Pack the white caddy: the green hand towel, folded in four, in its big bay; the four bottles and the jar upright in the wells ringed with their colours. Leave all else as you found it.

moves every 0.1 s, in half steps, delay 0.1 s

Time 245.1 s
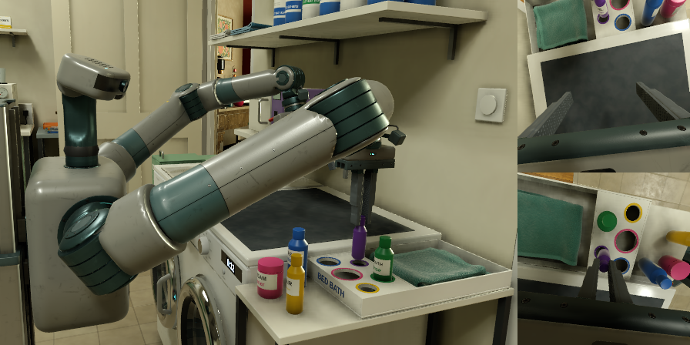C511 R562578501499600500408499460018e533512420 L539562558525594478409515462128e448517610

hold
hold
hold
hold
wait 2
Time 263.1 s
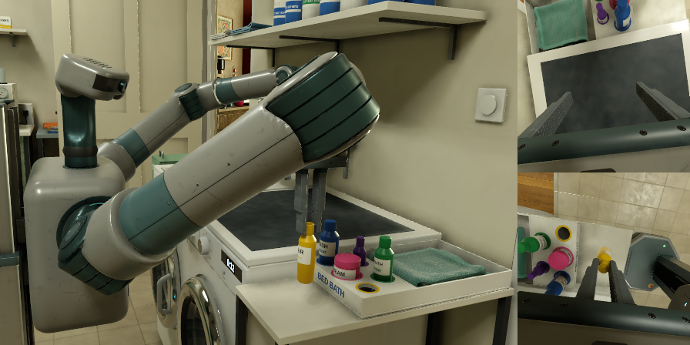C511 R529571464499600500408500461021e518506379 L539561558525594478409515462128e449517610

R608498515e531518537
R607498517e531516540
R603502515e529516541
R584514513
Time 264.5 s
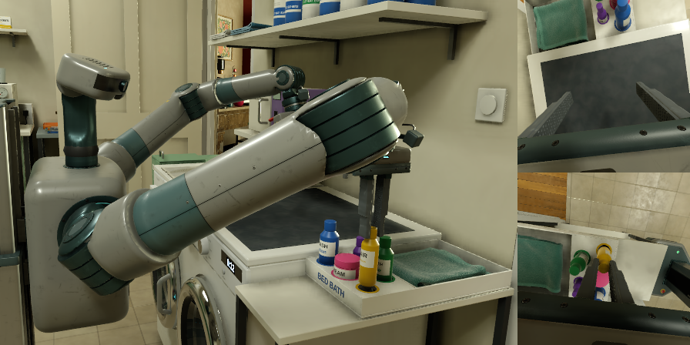C511 R559574468500600500408500461021e528513390 L539562558524594478409515462128e449517610

R500524500
R500534500
R497542500
R497542500
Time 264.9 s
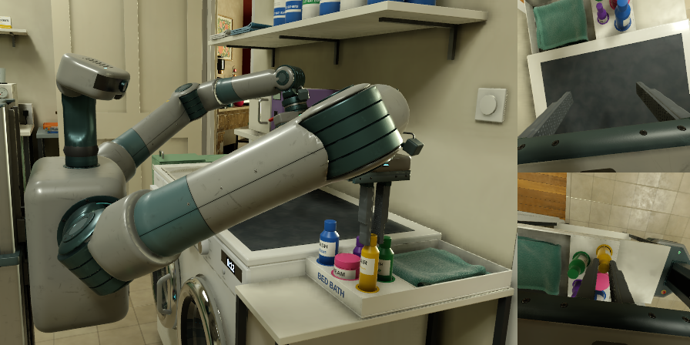C511 R560579468500600500408500461021e528514389 L539562558524594478409515462128e449517610

R497534500
R499524499500500500512
R499512499e503502503
hold
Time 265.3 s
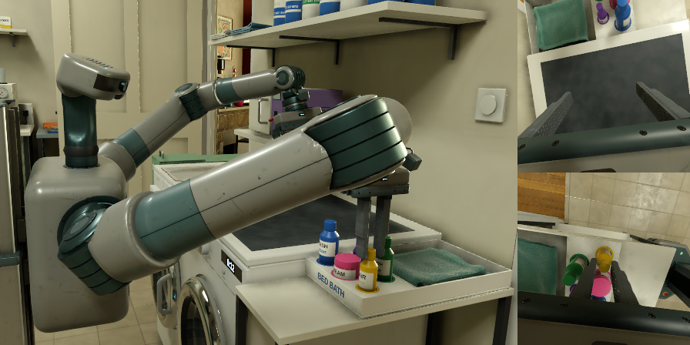C511 R560585468500600500408500461033e530517389 L539562558524594478409515462128e449517610

hold
R497492500
R497462500
R497426500500500500507
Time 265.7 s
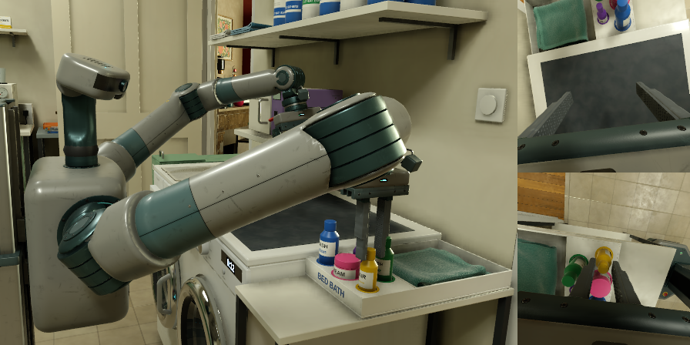C511 R560585468500600500408500461033e530517389 L539562558524594478409515462128e448517610

R493400498
R482394495500500500531e475458509
R463404485e469458496
R445412477500500500530
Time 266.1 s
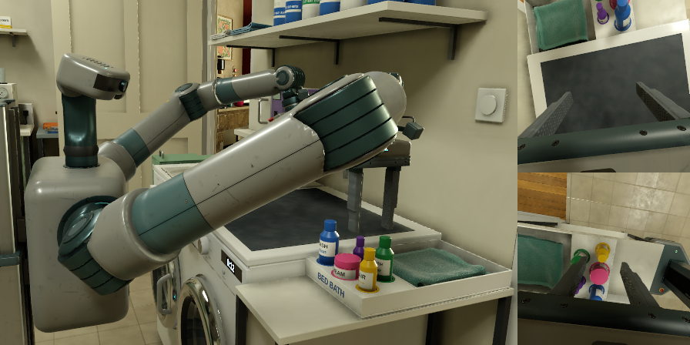C511 R558568468500600500408500461068e527511389 L539562558524594478409515462128e448517610

R431424471
R428432468500500500530
R427438469
R431442471e466474474
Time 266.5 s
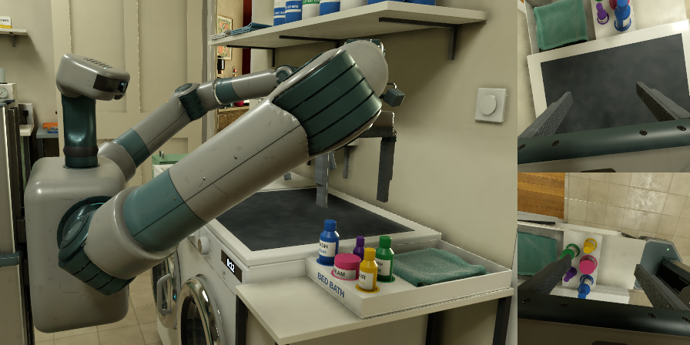C511 R547555463500600500408500461127e520505385 L539561558524594478409515462128e449517610

R450460480
R475478490
hold
hold
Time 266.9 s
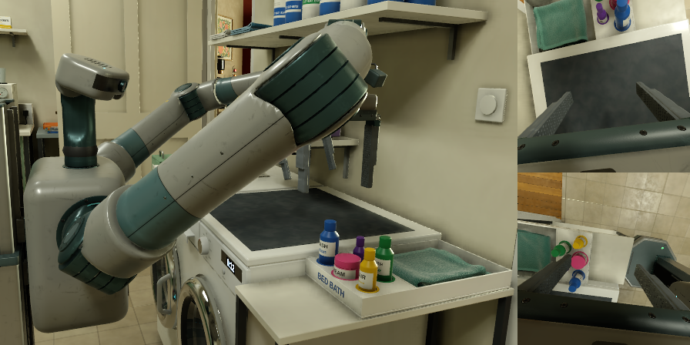C511 R539549459500600500408500461128e515501380 L539561558525594478409515462128e449517610

hold
hold
hold
hold
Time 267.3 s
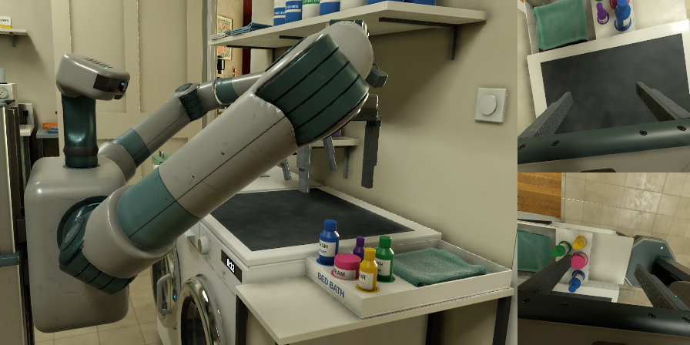C511 R539549459500600500408500461128e515501380 L539562558524594478409515462128e449517610

hold
hold
hold
hold
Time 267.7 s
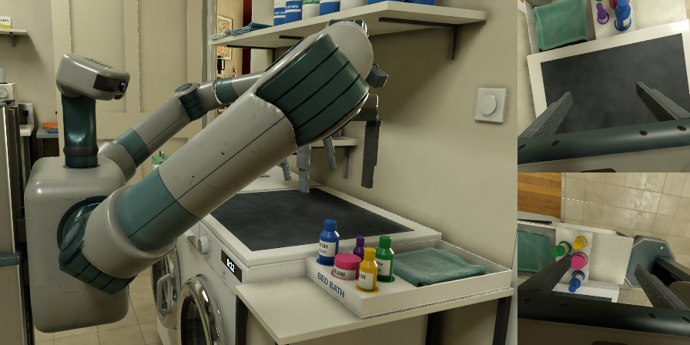C511 R539549459500600500408500461128e515501381 L539562558524594478409515462128e449517610

hold
hold
hold
hold
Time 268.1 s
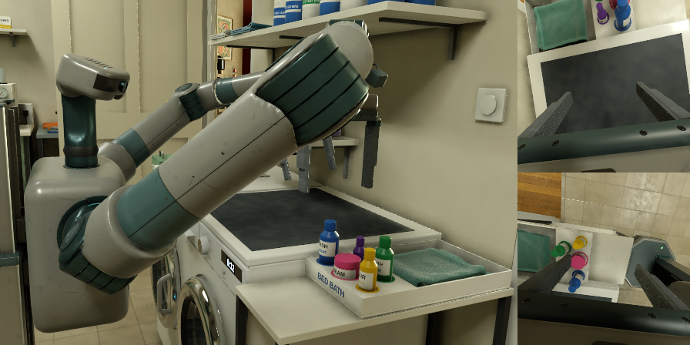C511 R539549459500600500408500461128e515501381 L539562558524594478409515462128e449517610

done
